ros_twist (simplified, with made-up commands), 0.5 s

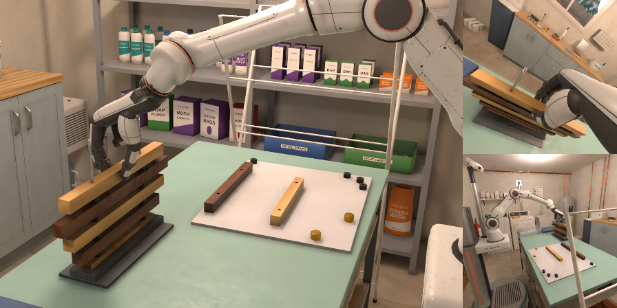R 840 57 203, 2 1 -100, 99 -10 2, 20, tips 21 49 176, 33 89 177, 9 91 177, -15 61 79, -31 60 72. Base. Camera 221 1047 664, 32 -88 -34, -94 -35 2

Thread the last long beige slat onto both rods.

twist: {linear: {x: 0.000, y: 0.000, z: -0.001}, angular: {x: 0.00, y: 0.00, z: 0.00}}
gripper: {position: 0.023}
thumb: {thumb_x: -0.005, thumb_y: -0.056, thumb_z: 0.019}
index: {index_x: 0.004, index_y: 0.034, index_z: 0.010}
middle: {middle_x: 0.002, middle_y: 0.030, middle_z: 0.011}
ring: {ring_x: 0.000, ring_y: 0.000, ring_z: 0.000}
little: {little_x: 0.000, little_y: 0.000, little_z: 0.000}
cmd_vel: {linear: {x: 0.000, y: 0.000}, angular: {z: 0.000}}
